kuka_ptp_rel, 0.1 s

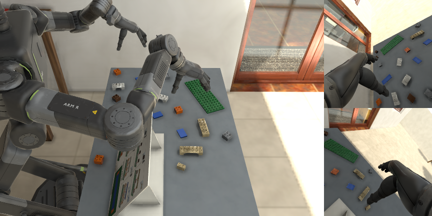R joints 83 37 -75 96 -126 81 -123, 564 -144 1049, 0 0 -100, 100 0 0, 96, tips 15 -12 123, 21 106 124, 4 106 125, -13 107 122, -28 104 102. L joints 53 45 -38 129 46 -105 54, 423 204 1049, 0 0 -100, -100 0 0, 96, tips 15 12 123, 21 -106 124, 4 -106 125, -13 -107 122, -28 -104 102. Torso joints 335. Base. Camera 240 -869 1688, 21 70 -69, 96 -29 0

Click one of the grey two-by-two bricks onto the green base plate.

R: PTP_REL {A1 -0.04, A2 0.11, A3 0.03, A4 -0.01, A5 0.04, A6 -0.09, A7 -0.08}
L: PTP_REL {A1 0.11, A2 -0.16, A3 -0.12, A4 -0.04, A5 -0.08, A6 -0.12, A7 0.05}
SET_base({forward 13.4, left -8.7, turn_left -1.14})
